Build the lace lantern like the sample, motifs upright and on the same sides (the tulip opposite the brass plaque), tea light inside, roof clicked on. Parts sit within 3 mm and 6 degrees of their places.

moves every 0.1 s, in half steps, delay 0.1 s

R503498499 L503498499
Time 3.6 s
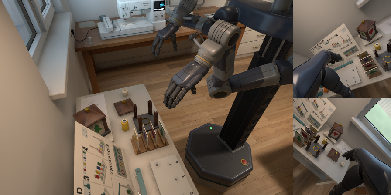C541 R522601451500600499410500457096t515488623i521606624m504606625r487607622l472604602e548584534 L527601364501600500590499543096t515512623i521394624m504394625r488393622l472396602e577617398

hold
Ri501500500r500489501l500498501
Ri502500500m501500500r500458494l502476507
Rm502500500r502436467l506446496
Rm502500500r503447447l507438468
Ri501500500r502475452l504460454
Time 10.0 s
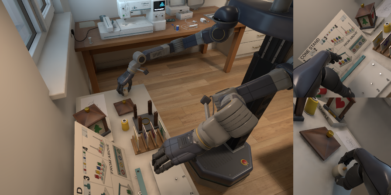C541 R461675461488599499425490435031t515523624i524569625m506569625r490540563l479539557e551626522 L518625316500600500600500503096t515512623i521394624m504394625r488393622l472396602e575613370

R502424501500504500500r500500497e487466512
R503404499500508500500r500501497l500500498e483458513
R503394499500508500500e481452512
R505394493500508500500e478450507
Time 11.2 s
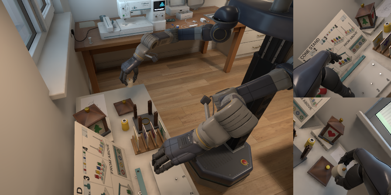C541 R474638436488599501415490448031t515523624i524568626m506568625r490542556l478541551e538607517 L518625316500600500600500503096t515512623i521394624m504394625r488393622l472396602e575613370

R552500404500508500500e464496425
R552502404500508500500e467494417
R551502408500510500500e472494415
R548502417500508500500e478494415
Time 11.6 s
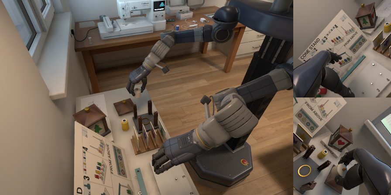C541 R486639414488599502412490454031t515523624i524568626m506568625r490542556l478541551e530606502 L518624316500600500600500503096t515512623i521394624m504394625r488393622l472396602e575613370

R536508438500506500500e488500436
R522514463e495504462
R512510485
hold
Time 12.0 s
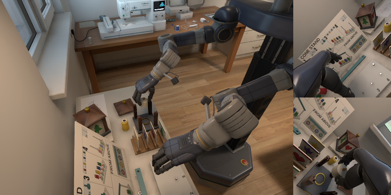C541 R493641400488599503410490458031t515523624i524568626m506568625r490542556l478541551e527606488 L518625316500600500600500503096t515512623i521394624m504394625r488393622l472396602e575613370

R501498503
hold
hold
hold
R502500501
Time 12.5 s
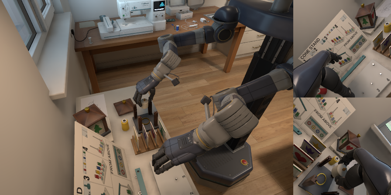C541 R493641400488599502410490458031t515523624i524568626m506568625r490542556l478541551e527606488 L518624316500600500600500503096t515512623i521394624m504394625r488393622l472396602e575613370

R501500503
hold
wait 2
R504520501499500497500
R503542503498500493500
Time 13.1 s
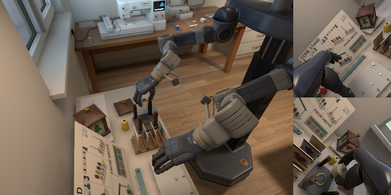C541 R493641400488599502410490458031t515523624i524568626m506568625r490542556l478541551e527606488 L518624316500600500600500503096t515512623i521394624m504394625r488393622l472396602e575613370

R503556503
R501564503
R502570501e512530502
R502568501e510526502
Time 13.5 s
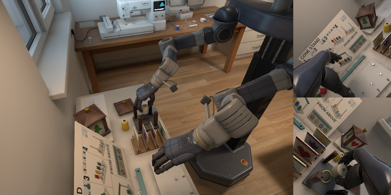C541 R494653400492600502409493458031t515523624i524568626m506568625r490542556l478541551e530613489 L518624316500600500600500503096t515512623i521394624m504394625r488393622l472396602e575613370

R502556501
R502542501
R501530503
R504522501
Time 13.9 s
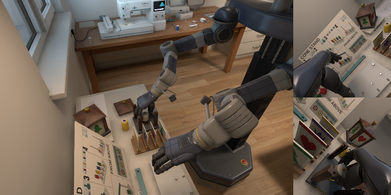C541 R494666400492600502409493458031t515523624i524568626m506568625r490542556l478541551e532619490 L518624316500600500600500503096t515512623i521394624m504394625r488393622l472396602e575614370

R504518501
R502516501
hold
R502502501
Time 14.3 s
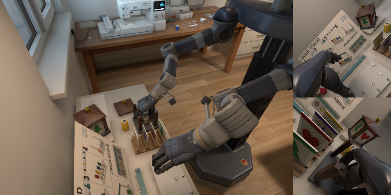C541 R494671401492600502409493458031t515523624i524568626m506568625r490542556l478541551e533621490 L518624316500600500600500503096t515512623i521394624m504394625r488393622l472396602e575614370

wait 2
Rt501511498i499494498m500495498r500501499l500501500
Rt500504499i500498499m500498499r500501500l500501500
Rt500499500i500501500m500501500r500499500l500499500
Rt500498500i500502500m500502500r500499500l500499500
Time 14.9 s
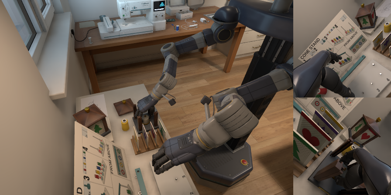C541 R494671401492600502409493458032t515522624i524569625m506569625r490543556l478542551e533621490 L518624316500600500600500503096t515512623i521394624m504394625r488393622l472396602e575614370

Rt500497500i500503500m500503500
Rt500496500i500504500m500504500
Rt500492500i500509500m500509500r500499502l501500503
Rt500495500i500507500r500499506l501499503
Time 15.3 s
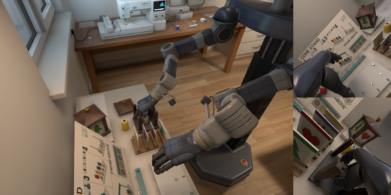C541 R494672401492600502409493458039t515519624i524573625m506573625r490542556l478541551e533622490 L518625316500600500600500503096t515512623i521394624m504394625r488393622l472396602e575614370

Rl501499506
hold
R502494501r500500502l501499504
R502474501r500500502
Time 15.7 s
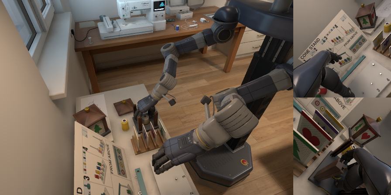C541 R494671401492600502409493458050t515514624i524579625m506579625r490541562l478540557e533622490 L518624316500600500600500503096t515512623i521394624m504394625r488393622l472396602e575614370

R502450501r500500502l500500502e488474498
R500430500r500500502e482462496
R501418498r500500502l500500501e482460496
R503416499e483460494
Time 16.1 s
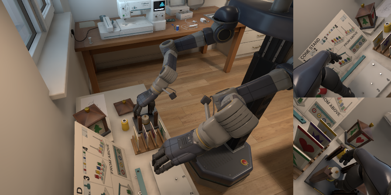C541 R493660401491600502409493458050t515514624i524579625m506579625r490540565l478539559e531617490 L518624316500600500600500503096t515512623i521394624m504394625r488393622l472396602e575613370

R502420501e486462493
R502438501e489470494
R502458501
R502478501
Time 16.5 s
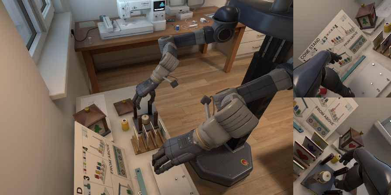C541 R494644400491600502409493458050t515514624i524579625m506579625r490540566l478539560e528609489 L518624316500600500600500503096t515512623i521394624m504394625r488393622l472396602e575613370

hold
R502498501
hold
R502494501t500504500i500496500m501496500
R501476496500502500500t500512500i500488500m501488500
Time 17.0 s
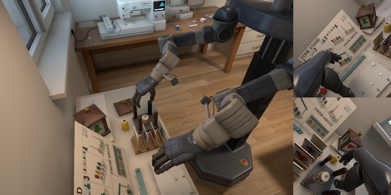C541 R494643400492600502409493458050t515514624i524579625m506579625r490540566l478539560e528607489 L518625316500600500600500503096t515512623i521394624m504394625r488393622l472396602e575613370

R497460484498504499500t500512500i500488500m500488500
R487470455496506499500t500511500i500488500m500487500
R478490426497508497500t500508500i500494500m500494500
R475502412499508497500t500503500i500495500m500495500e498480408
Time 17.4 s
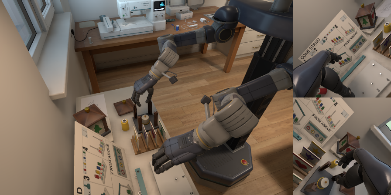C541 R491637393493600500408494462023t515527624i524565626m506565626r490540566l478539560e526604483 L518624316500600500600500503096t515512623i521394624m504394625r488393622l472396602e575613370

R476508410498508499500t500503500e505482406
R476510410496508500500t500502499i499497499m500497499e513486402
R476514414496508500500t500502500i499500500m500500499
R480528433496506500500
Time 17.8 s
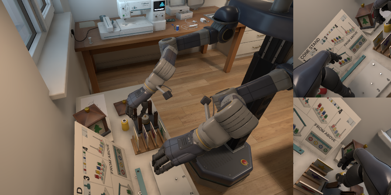C541 R486639373495600500406495467016t515531624i524561625m506562625r490540566l478539560e527601463 L518625316500600500600500503096t515512623i521394624m504394625r488393622l472396602e575613370

R487544455m500501500
R492548480
R499538497
R501520503
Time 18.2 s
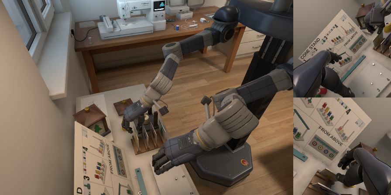C541 R483648365495600499405495469016t515531624i523562625m506562625r490540566l478539560e531602451 L518625316500600500600500503096t515512623i521394624m504394625r488393622l472396602e575613370

hold
hold
R501518503
R500538504
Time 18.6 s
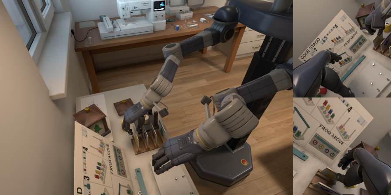C541 R483650365495600498405494469016t515531624i523562625m506562625r490540566l478539560e532604451 L518624316500600500600500503096t515512623i521394624m504394625r488393622l472396602e575613370

R501542503
R503536503e504510495
R503520503500500500500
R501504503
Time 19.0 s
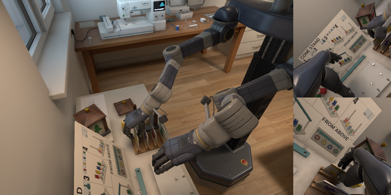C541 R483659365495600499405495469016t515531624i523562625m506562625r490540566l478539560e533607451 L518624316500600500600500503096t515512623i521394624m504394625r488393622l472396602e575613370

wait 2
Rt500505500i501495500m500496500
hold
Rt500505500i500494500m500496500
Rt500505500i500494500m500496500
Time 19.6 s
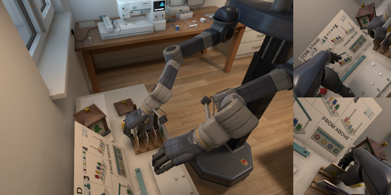C541 R483659365495600498405495469012t515533624i524560626m506561625r490540566l478539560e533607451 L518625316500600500600500503096t515512623i521394624m504394625r488393622l472396602e575613370

Rt500504500i500494500m500496500
Rt500504500i500494500m500496501
Rt500500499i500498499m500495500
Ri499499499m500495500
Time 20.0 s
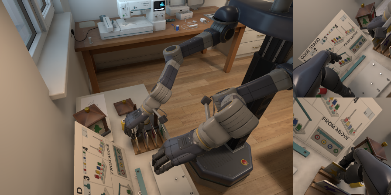C541 R483659365495600498405495469001t515538625i524554626m506555625r490540566l478539560e533607451 L518625316500600500600500503096t515512623i521394624m504394625r488393622l472396602e575613370

Rt500506498i499495498m500499499
Rt501513496i499496498m500500498r500500498l501501498
Rt502517495m499499498r500500497
Ri499496498m499497498l501501497
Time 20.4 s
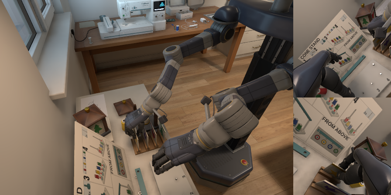C541 R483659365495600498405495469000t515536625i524550626m506552625r490540566l478539560e533607451 L518625316500600500600500503096t515512623i521394624m504394625r488393622l472396602e575613370

R503486503t502514496i499496498r500500497
R503464503r500500497l500500498
R502444501500500500500m500498499l500500498
R502434501r500500497l500500498
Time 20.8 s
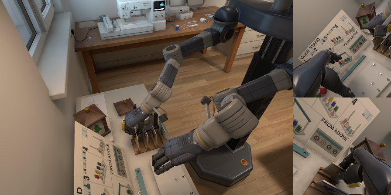C541 R483656365495600498405495469000t515538625i524551626m506552624r490541562l479540556e532606451 L518625316500600500600500503096t515512623i521394624m504394625r488393622l472396602e575613370

R503426503500496500500
R503418503500492500500i499498499m500496498r500501497l500501498e490462503
R501424503500484500500e490464509
R501438503500472500500e489472517
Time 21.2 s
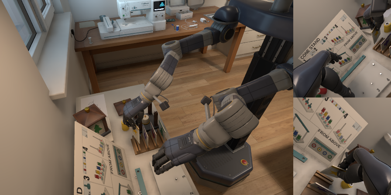C541 R483640365495600498406495467000t514538625i524550625m506554625r490541559l478540554e530599452 L518625316500600500600500503096t515512623i521394624m504394625r488393622l472396602e575613370

R502450507500464500500m500495498r500501498l500501498e488482526
R503454516500462500500e488490532
R506464525500464500500e489504534
R507478528498464499500e490508539
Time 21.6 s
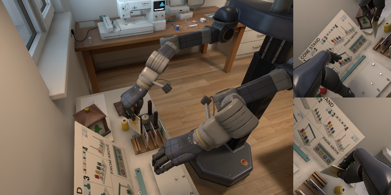C541 R483628366496600497417495445000t514538625i523550625m507553625r490542556l478542552e528595458 L518624316500600500600500503096t515512623i521394624m504394625r488393622l472396602e575613370

R505490532499462497500
R505494538500462500500
R507498543500464500500
R511498547500464500500
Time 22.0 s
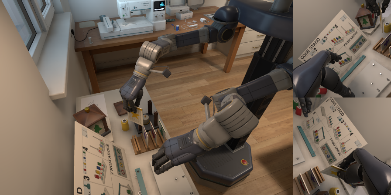C541 R484625373497600496436495423000t514538625i523550625m507553625r490542556l478542551e526597468 L518624316500600500600500503096t515512623i521394624m504394625r488393622l472396602e575613370

R510500548500462500500
R508500548500462500500
R510500548501464498500
R510498548501464498500
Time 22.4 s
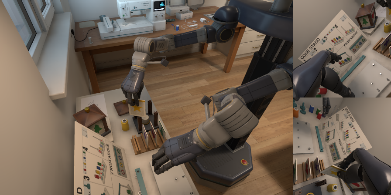C541 R485625382497600495457494410000t514538625i523550625m507553625r490542556l478542551e526602477 L518624316500600500600500503096t515512623i521394624m504394625r488393622l472396602e575613370

R508498548500462500500
R509500550500462500500e502504524
R509500550500464500500
R508498548500464500500t503514495i500499499m499494497r499501500
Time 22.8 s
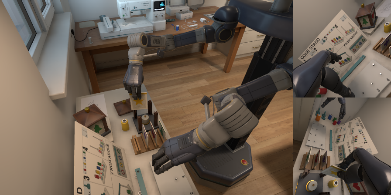C541 R487625394500600494487494401000t514538625i523550625m507553625r490542556l478542551e526604484 L518625316500600500600500503096t515512623i521394624m504394625r488393622l472396602e575613370

R508498548500462500500
R510498548502462501500
R508498541503464499500
R507500533501468498500
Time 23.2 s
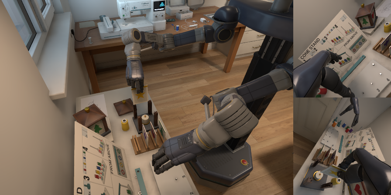C541 R489625405501600494516494401000t514538625i524550626m506553624r489543556l478542551e527605487 L518624316500600500600500503096t515512623i521394624m504394625r488393622l472396602e575613370

R506508524500478500500
R505522517500490500500
R504522512
R504510506
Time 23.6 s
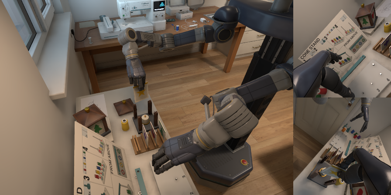C541 R490627411502600494532494405000t514538625i524550626m506553624r489543556l478542551e527605488 L518624316500600500600500503096t515512623i521394624m504394625r488393622l472396602e575613370

hold
hold
hold
hold
R503502499501508503500e500498506
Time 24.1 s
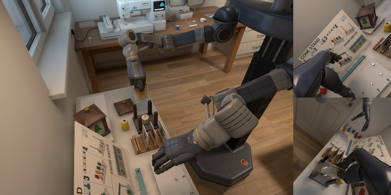C541 R490629412502600495532494405000t514538625i524550626m506553624r489543556l478542551e527607488 L518624316500600500600500503096t515512623i521394624m504394625r488393622l472396602e575613370

R503506497503516503500
R505506498503520503500
R506506496503520503500
R503508497503514503500
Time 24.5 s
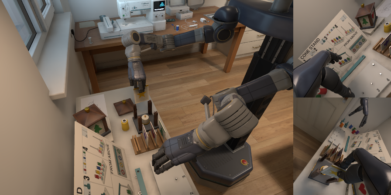C541 R490630411500600496521497402000t514538625i524550626m506553624r489543556l478542551e528608491 L518624316500600500600500503096t515512623i521394624m504394625r488393622l472396602e575613370

R503512499502506501500
R503514499500502500500
R502512501
R502506501
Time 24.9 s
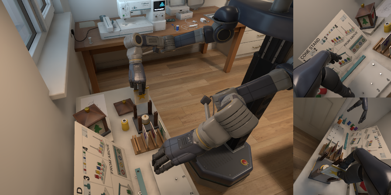C541 R490633411499600498516498401000t514538625i524550626m506553624r489543556l478542551e529609492 L518624316500600500600500503096t515512623i521394624m504394625r488393622l472396602e575613370

hold
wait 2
Rt504514495i500499499m499493496
R502506501
R502518501
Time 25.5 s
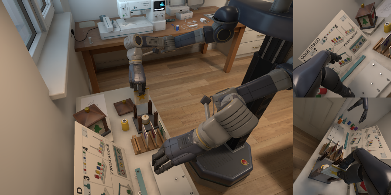C541 R490633411499600498516498401000t514538625i524550626m506553624r489543556l478542551e529610492 L518624316500600500600500503096t515512623i521394624m504394625r488393622l472396602e575613370

R502532501
R502544501
R502554501e508520501
R502560501
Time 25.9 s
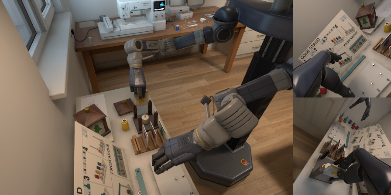C541 R490640411499600498516498401000t515538625i524550626m505553624r489543556l478542551e530614492 L518624316500600500600500503096t515512623i521394624m504394625r488393622l472396602e575613370

R504558501
R504550501
R502536501
R502526501
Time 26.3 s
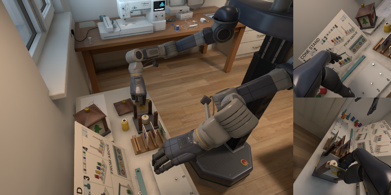C541 R490653410499600498516498401000t515538625i524550626m505553624r489543556l478542551e533620493 L518624316500600500600500503096t515512623i521394624m504394625r488393622l472396602e575613370

R502516501
R502506501
hold
hold
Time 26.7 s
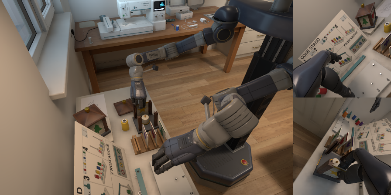C541 R490657410499600498516498401000t514538625i524550626m505553624r489543556l478542551e534621493 L518624316500600500600500503096t515512623i521394624m504394625r488393622l472396602e575613370

Rt501507498m500497498
Rt501500500i500501500m500499500
Rt500499500i500502501m500501500
Rt500498500i500504501m500503500
Rt501497500i501506501m500504500
